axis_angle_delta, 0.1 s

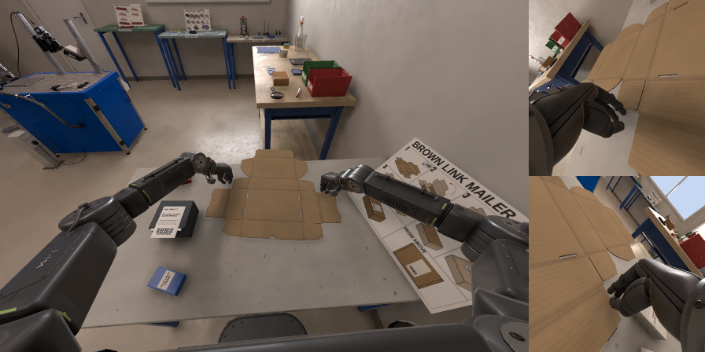R 563 -286 31, 2 0 -100, 96 29 2, 3, tips 9 31 102, 19 45 106, 4 47 105, -10 48 102, -23 49 92. L 646 122 25, 0 0 -100, -68 73 0, 5, tips 8 -31 104, 22 -48 106, 3 -48 105, -11 -48 102, -23 -49 92. Base. Camera 135 -7 610, 67 -5 -74, -7 -100 0

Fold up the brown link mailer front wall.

right position: 3.2 0.2 -0.6; rotation: 0.02 0.16 0.99 6.6; gripper: 0.3; thumb: 0.1 0.0 0.1; index: 0.0 0.5 0.1; middle: 0.0 0.0 0.0; ring: 0.0 0.0 0.0; little: 0.0 0.0 0.0
left position: 0.0 0.0 0.0; rotation: 0.68 -0.73 0.07 0.2; gripper: 0.5; thumb: 0.2 0.0 0.0; index: -0.1 0.0 0.0; middle: 0.0 0.0 0.0; ring: 0.0 0.0 0.0; little: -0.1 0.0 0.0
base: 0.0 0.0 0.0
